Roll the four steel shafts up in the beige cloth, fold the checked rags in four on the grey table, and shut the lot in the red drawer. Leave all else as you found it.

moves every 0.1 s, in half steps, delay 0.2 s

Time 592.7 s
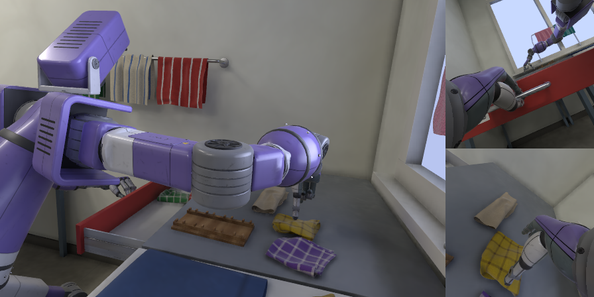C513 R563584436501600502537498593068t515490624i515602625m506543574r490540566e507538357 L419620517564562454438577518000t514455623i520444625m504449623r488452620e324589499

R499512499i500494499
R499514499
R499514499i500495499
R499514499t500501498i500490500
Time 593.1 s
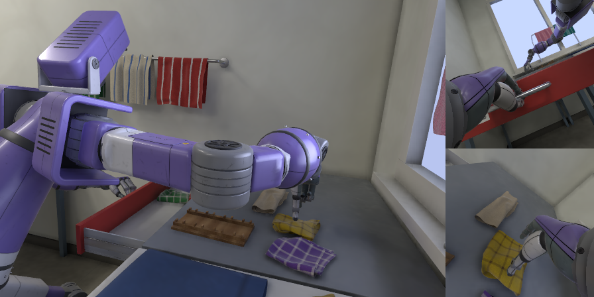C513 R563586436500600502537498593046t515505626i515590626m506543574r490540566e507538356 L419620517564562454438577518000t514455623i520445625m504449623r488452620e324589499

R499514499t500507499i500490500
R499514499t500510500i500496500
R499512499t500501500i500498500
R499514499t501509499i501488498m500500498r500500498
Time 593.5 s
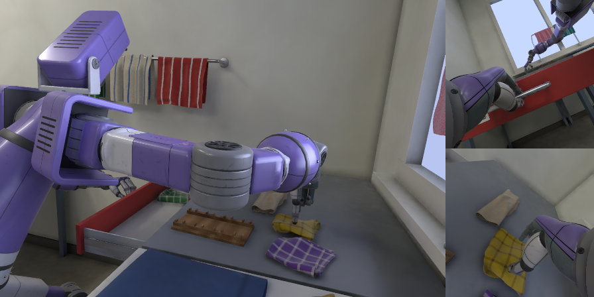C513 R562589436500600502537498593036t515510624i515580626m506543574r490540566e507538356 L419620517564562454438577518000t514455623i520445625m504449623r488452620e324589499

R500514500t500502500i500498500m500501500r501500500 Li500509497
R500514500t500503500m500500501
R500512500m500500501r500500501
R501514499
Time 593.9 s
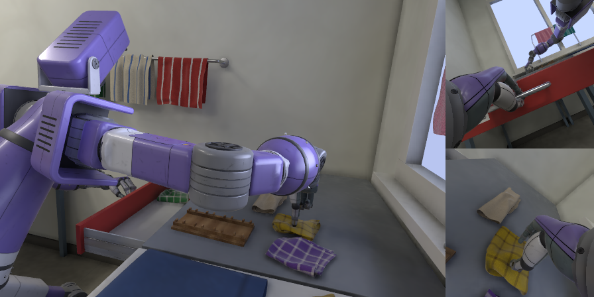C513 R562591436500600502537498593030t515515624i516576626m506544574r491540566e507539356 L419620517564562454438577517000t514455623i521445625m504449623r488452620e324589499

R501514499t500501500
R500514500
R500512500
R499512499
